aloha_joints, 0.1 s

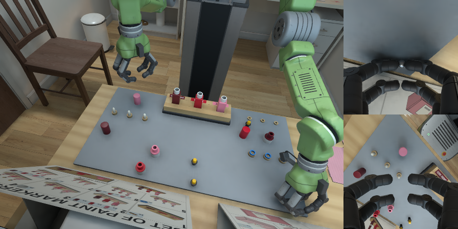R joints 3 -30 69 73 120 148 -19, 427 -214 913, 0 0 -100, -72 70 0, 22, tips 19 -19 131, 18 19 131, -18 18 131, -18 -18 130. L joints 9 30 5 46 154 66 91, 676 323 755, 38 18 -91, -43 90 0, 8, tips 19 13 129, 18 -11 130, -18 -9 129, -18 9 129. Torso joints 747. Base. Camera 913 -11 1326, -65 -11 -76, -21 98 4
[0.160, 0.519, 0.086, 0.802, 2.684, 1.159, 1.591, 0.07, 0.019, 0.013, 0.129, 0.018, -0.011, 0.130, -0.018, -0.009, 0.129, -0.018, 0.009, 0.129, 0.049, -0.522, 1.210, 1.282, 2.088, 2.590, -0.331, 0.17, 0.019, -0.019, 0.131, 0.018, 0.019, 0.131, -0.018, 0.018, 0.131, -0.018, -0.018, 0.130, 0.747, 0.000, 0.000, 0.000]

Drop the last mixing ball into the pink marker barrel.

[0.160, 0.517, 0.086, 0.804, 2.683, 1.159, 1.590, 0.00, 0.019, 0.012, 0.130, 0.018, -0.007, 0.129, -0.018, -0.008, 0.129, -0.018, 0.007, 0.129, 0.049, -0.522, 1.211, 1.281, 2.087, 2.591, -0.331, 0.17, 0.019, -0.019, 0.131, 0.018, 0.019, 0.131, -0.018, 0.019, 0.131, -0.018, -0.018, 0.130, 0.747, 0.000, 0.000, 0.000]
